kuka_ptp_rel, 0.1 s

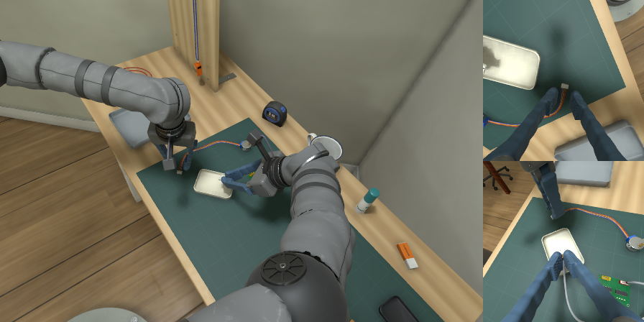R joints 88 20 -129 53 -32 69 -124, 627 -75 838, -15 67 -72, 98 21 -1, 2. L joints 72 18 -87 79 99 -102 -52, 588 67 814, 9 6 -99, -57 82 0, 21. Camera 304 -325 1496, 48 33 -81, 64 -76 7

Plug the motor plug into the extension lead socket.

R: GRIP(0.0)
L: PTP_REL {A1 -0.22, A2 -0.10, A3 -0.05, A4 -0.17, A5 -0.30, A6 0.25, A7 -0.13}
